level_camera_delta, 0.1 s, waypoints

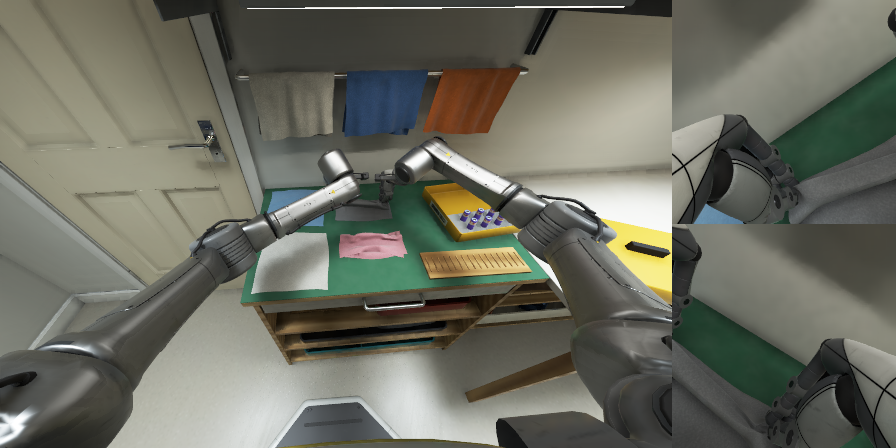R 174 522 645, -6 100 3, -3 -3 100, 0, tips 17 39 132, 25 49 134, 8 50 135, -11 52 132. L 8 524 648, 3 100 3, 10 3 -99, 0, tips 18 -49 132, 25 -61 137, 6 -57 134, -12 -51 132. Base. Head -4 45. Camera 563, 0 72 70, 100 0 0

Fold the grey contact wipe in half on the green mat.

R500473498500500500500t502524489i495484492m498492495r500501500 L503477497499500500500t503475487i497523490m499508496r500500500 B500501500 E502500
